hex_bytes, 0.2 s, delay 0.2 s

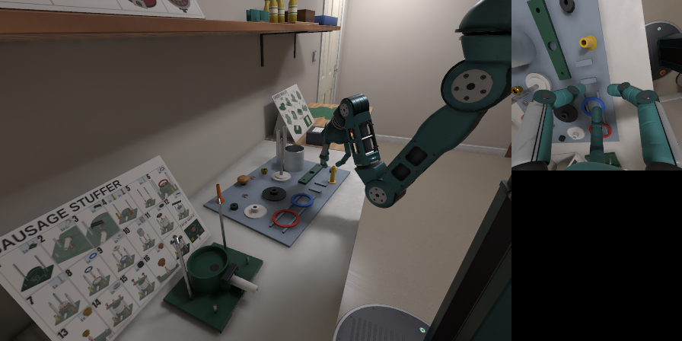R 256 418 822, -5 100 8, 19 9 -98, 39, tips 0 -28 153, 24 14 152, -24 14 153. Base. Camera 1414, -2 47 88, 100 5 0

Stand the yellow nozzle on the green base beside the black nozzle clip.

8C26D788F7998268C3BB4800800800800800800800800800800800800
